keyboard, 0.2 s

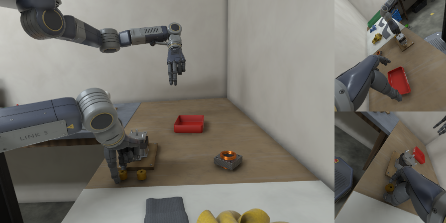R -146 306 523, 0 100 0, 12 1 99, 22, tips 15 21 124, 15 73 125, 7 44 69, -10 41 60, -21 40 55. L 19 119 954, 0 100 0, 3 0 100, 96, tips 15 12 123, 24 -105 124, 6 -106 125, -10 -40 66, -21 -39 60. Base. Camera 326, -2 26 97, 100 6 0

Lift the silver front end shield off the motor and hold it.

R> r11 z2 index 0 1 0 middle -1 1 2 ring 0 0 -1 little 0 -1 2
